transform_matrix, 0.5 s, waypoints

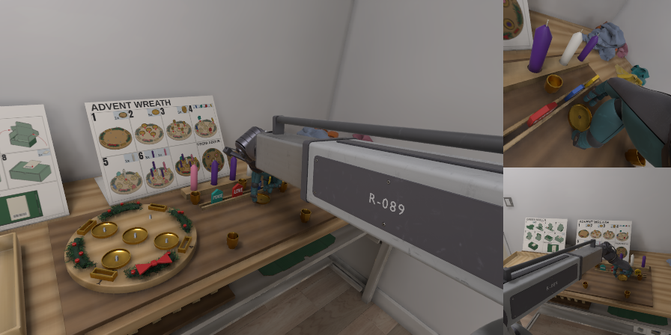R 730 -202 39, 1 0 -100, 39 -92 0, 61, tips 15 10 122, 24 85 123, 6 85 123, -9 32 78, -18 32 70. Base. Camera 126 280 493, 73 -53 -43, -54 -84 10
matrix: 0.919 0.395 0.009 0.730 0.395 -0.919 0.001 -0.202 0.009 0.002 -1.000 0.039; gripper: 0.061; thumb: 0.015 0.010 0.122; index: 0.024 0.085 0.123; middle: 0.006 0.085 0.123; ring: -0.009 0.032 0.078; little: -0.018 0.032 0.070
base: 0.000 0.000 0.000

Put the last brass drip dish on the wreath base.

matrix: 0.919 0.395 0.009 0.729 0.395 -0.919 0.001 -0.201 0.009 0.002 -1.000 0.024; index: 0.024 0.086 0.123; middle: 0.006 0.086 0.123; little: -0.018 0.032 0.069
